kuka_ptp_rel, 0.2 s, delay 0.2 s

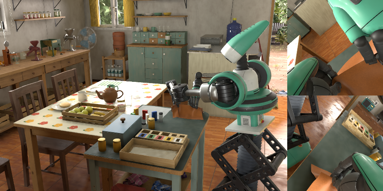R joints 73 63 -74 99 114 -76 -78, 436 -210 880, 1 0 -100, -30 95 0, 0, tips 14 54 119, 19 60 126, 4 60 123, -13 56 121, -28 58 109. L joints 84 -3 -85 49 93 -52 -29, 570 -166 868, 0 -1 -100, -28 96 -1, 0, tips 20 -48 120, 21 -61 125, 5 -45 125, -13 -48 122, -28 -86 110. Torso joints 242. Base. Camera -541 1618 1594, 60 -75 -29, -78 -62 -2

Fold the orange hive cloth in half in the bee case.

R: PTP_REL {A1 1.74, A2 1.21, A3 1.85, A4 2.34, A5 1.03, A6 -1.51, A7 4.18}
L: PTP_REL {A1 1.88, A2 1.49, A3 1.37, A4 3.26, A5 0.04, A6 -2.19, A7 1.07}
